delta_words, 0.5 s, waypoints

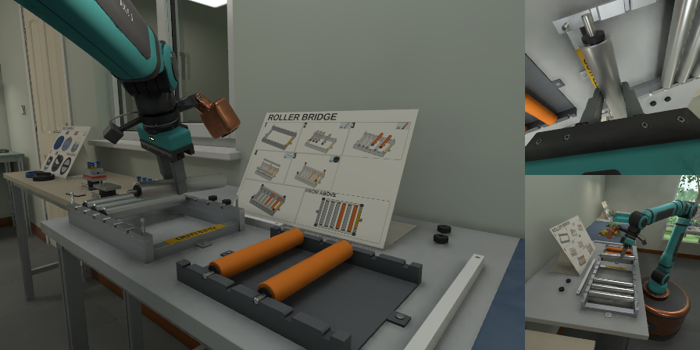R -174 127 662, 7 94 33, -72 -18 67, 31. Camera 248, 0 16 99, 100 1 0

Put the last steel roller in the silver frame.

R left 48 down 35 away 42 tipnear 8 tipright 7 close 31
